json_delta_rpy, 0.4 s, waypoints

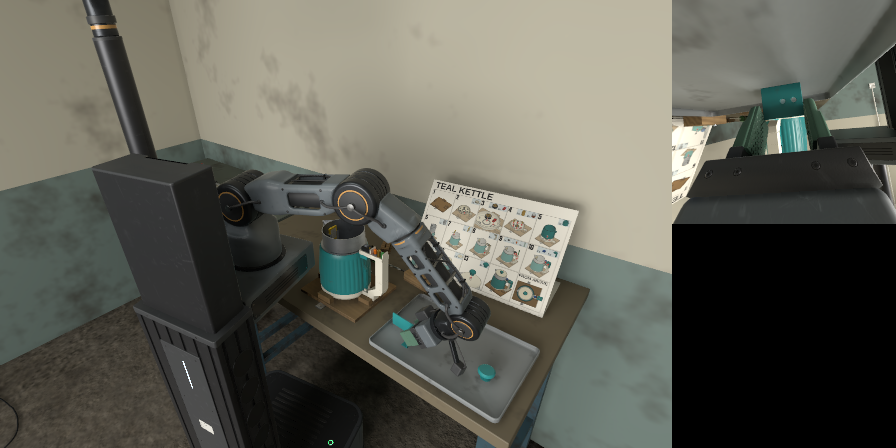R 128 -421 47, 23 67 -71, -95 33 0, 46. Base. Camera -554 -617 736, 76 45 -47, 48 -87 -6

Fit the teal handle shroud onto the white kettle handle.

{"arm": {"position": {"x": 0.3, "y": 1.0, "z": 20.1}, "rotation": {"roll": 0.1, "pitch": 0.3, "yaw": 0.0}, "grip": 0.38}}
